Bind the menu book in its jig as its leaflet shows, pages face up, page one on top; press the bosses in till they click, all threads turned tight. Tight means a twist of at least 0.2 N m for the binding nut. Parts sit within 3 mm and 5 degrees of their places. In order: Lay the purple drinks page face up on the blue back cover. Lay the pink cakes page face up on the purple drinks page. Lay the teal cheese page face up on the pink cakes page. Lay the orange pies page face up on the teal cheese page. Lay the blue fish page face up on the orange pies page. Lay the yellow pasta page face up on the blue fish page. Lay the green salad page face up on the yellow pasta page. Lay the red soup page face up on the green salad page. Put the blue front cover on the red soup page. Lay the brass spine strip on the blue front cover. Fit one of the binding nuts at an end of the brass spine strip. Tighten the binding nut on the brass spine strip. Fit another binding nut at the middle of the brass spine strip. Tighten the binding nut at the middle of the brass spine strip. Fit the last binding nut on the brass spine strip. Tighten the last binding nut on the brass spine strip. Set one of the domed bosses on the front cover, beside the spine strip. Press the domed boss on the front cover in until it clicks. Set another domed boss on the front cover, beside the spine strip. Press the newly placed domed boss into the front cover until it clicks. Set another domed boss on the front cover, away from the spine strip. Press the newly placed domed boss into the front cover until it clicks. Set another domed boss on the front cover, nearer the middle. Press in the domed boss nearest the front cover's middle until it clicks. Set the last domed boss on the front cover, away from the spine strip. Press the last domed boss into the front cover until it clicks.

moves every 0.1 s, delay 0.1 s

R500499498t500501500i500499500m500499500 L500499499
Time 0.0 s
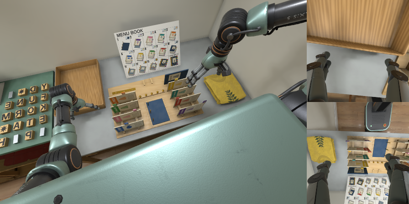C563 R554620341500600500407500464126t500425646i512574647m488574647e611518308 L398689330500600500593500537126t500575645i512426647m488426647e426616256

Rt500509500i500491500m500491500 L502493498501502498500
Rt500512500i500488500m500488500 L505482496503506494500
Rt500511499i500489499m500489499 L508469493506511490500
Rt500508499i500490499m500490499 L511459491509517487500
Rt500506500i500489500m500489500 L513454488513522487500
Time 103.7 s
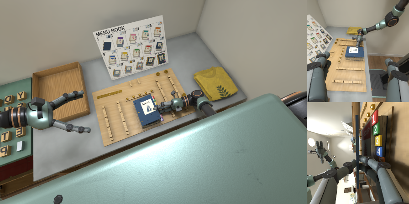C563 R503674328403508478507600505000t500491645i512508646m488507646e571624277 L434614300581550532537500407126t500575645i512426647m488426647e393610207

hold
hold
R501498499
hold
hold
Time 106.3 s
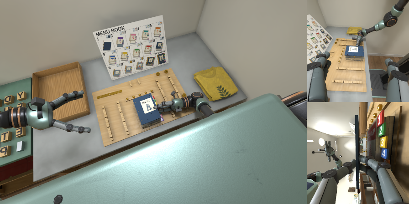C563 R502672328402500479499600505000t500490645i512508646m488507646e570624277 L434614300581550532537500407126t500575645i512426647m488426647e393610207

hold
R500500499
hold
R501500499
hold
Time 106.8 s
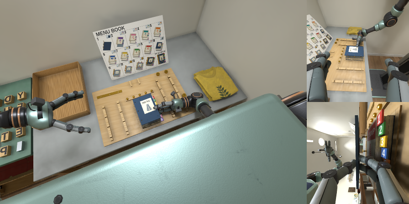C563 R503672328402500480499600504000t500490645i512508646m488507646e570624278 L434614300581550532537500407126t500575645i512426647m488426647e393610207

hold
R501504499499499501500
R501507499
R500505499500499500500
R500503499501500497500
R500503499501500496500
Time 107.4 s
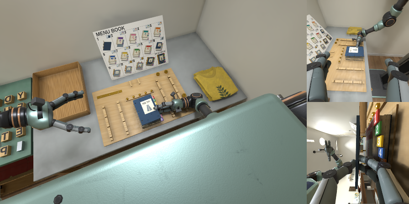C563 R502674329402500478499600504000t500490645i512507646m488505645e568624280 L434614301581550532537500407126t500575645i512426647m488426647e393610207

R501503499502500496500
R501502499502500496500
R500502498502501496500
R500501498502500495500
R500499498502500494500
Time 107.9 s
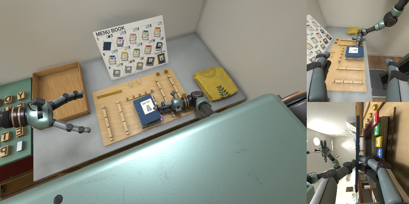C563 R502674329403508479507600507000t500490645i512507646m488505645e571624277 L434614301581550532537500407126t500575645i512426647m488426647e393610207

hold
Rt500527484m500482491
hold
hold
R501502498498500506500
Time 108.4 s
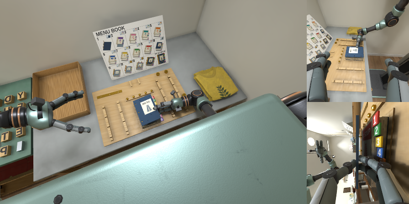C563 R502674328403512479511599508000t500490645i512508646m488506646e572624275 L434614300581550532537500407126t500575645i512426647m488426647e393610207

R501502498496500512500
R501497498496500511500
R500493498
hold
hold
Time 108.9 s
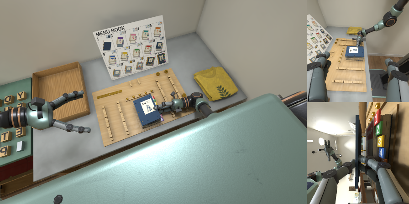C563 R503672328402500478499600503000t500490645i512507646m488506646e569624278 L434614300581550532537500407126t500575645i512426647m488426647e394610207

R501498498
R500498499500500501500
hold
hold
R501506500500500502500
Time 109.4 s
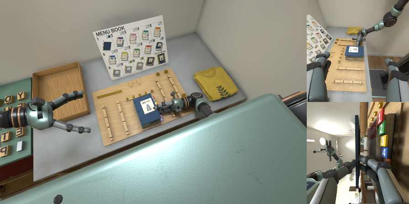C563 R502672328402499478498600503000t500490645i512507646m488506646e569624278 L434614300581550532537500407126t500575645i512426647m488426647e393610207

R502510501500500503500
R501506501500499501500
R500504499501500497500
R500503499502500496500
R500503498502500496500t500528483i500480489m500485491
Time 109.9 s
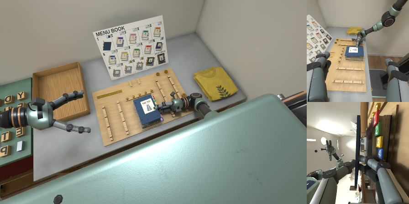C563 R503674329402499478498600504000t500489645i512507646m488505646e567623281 L434614301581550532537500407126t500575645i512426647m488426647e393611207

R500502498502500496500
R500502498502500495500
R500501498502500494500
R501500499502500494500
hold
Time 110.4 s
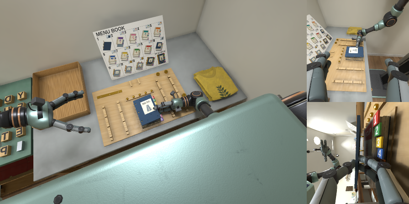C563 R502674329403508478506600507000t500489645i512507646m488505646e571624277 L434614301581550532537500407126t500575645i512426647m488426647e394611207

hold
hold
R501497499498500507500
R501495499495500514500
R501495499496501511500
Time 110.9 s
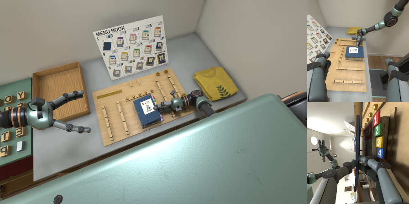C563 R502673328403503477502600505000t500490645i512507646m488506646e568624280 L434614301581550532537500407126t500575645i512426647m488426647e393610207

Rt500528483m500482491
R502498498500500501500
hold
hold
R500500500
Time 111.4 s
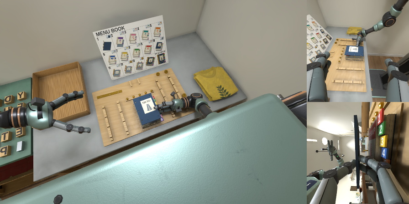C563 R503672328403496478495600503000t500490645i512507646m488507646e568624281 L434614300581550532536500407126t500575645i512426647m488426647e393610207

hold
hold
R500503498500499499500
R500507498499499497500
R500505499500500496500
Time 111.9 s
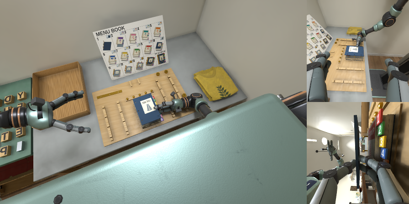C563 R503673328403497477496600503000t500490645i512507646m488506646e567623281 L434614300581550532537500407126t500575645i512426647m488426647e393610207

R501504499501500496500
R501503498501500496500
R500503498501500496500
R500503498501500496500
R500502498502500496500
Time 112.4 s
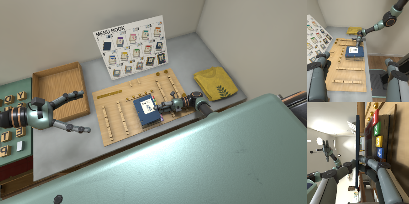C563 R502674329403504477503600504000t500490645i512507646m488505646e569624279 L434614301581550532537500407126t500575645i512426647m488426647e393611207

R500501498502500495500
R499500498502501494500
R499499498502501496500
hold
hold
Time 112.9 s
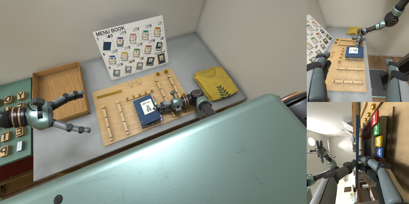C563 R502674328403513478512599507000t500490645i512507646m488506646e572624275 L434614301581550532537500407126t500575645i512426647m488426647e393610207

hold
R501502499497500507500
R501502499495500513500
R500497499496500511500
R499494498498500506500
